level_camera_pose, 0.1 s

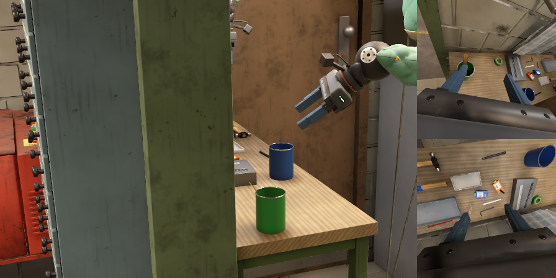R 34 381 2038, -2 98 -20, 39 -17 -90, 72. L 207 385 1450, -76 62 19, 7 -22 97, 76. Base. Camera 662, -1 29 96, 100 4 0
R508595759498598480539483410072 L552596613424562519507478597076 B500500500

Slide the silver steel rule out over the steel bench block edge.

R512601757496595470535473410062 L545599623425564518507480598066
